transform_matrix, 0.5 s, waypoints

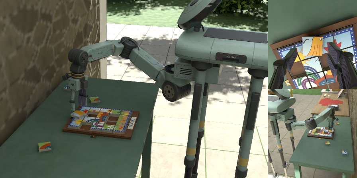R 658 223 926, 5 2 -100, -16 -99 -3, 63. Base. Camera -66 1531 1676, 29 -87 -41, -94 -33 2
matrix: 0.986 -0.160 0.047 0.658 -0.161 -0.987 0.019 0.223 0.044 -0.026 -0.999 0.926; gripper: 0.063
base: 0.000 0.000 0.000

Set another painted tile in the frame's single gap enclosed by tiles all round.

matrix: 0.988 -0.152 -0.001 0.660 -0.152 -0.988 -0.002 0.224 -0.001 0.002 -1.000 0.893
